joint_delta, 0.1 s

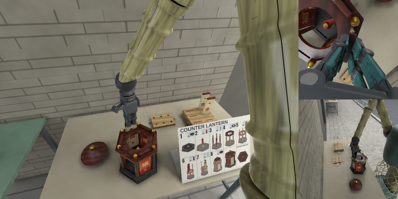R joints 150 1 22 120 -21 -34 112, 602 -50 272, -1 1 -100, 97 25 0, 11. Torso joints 682. Base. Head -15 37. Camera 135 -23 763, 77 -20 -61, -26 -97 0

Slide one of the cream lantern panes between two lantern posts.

R486489492504499526500489 B500500500
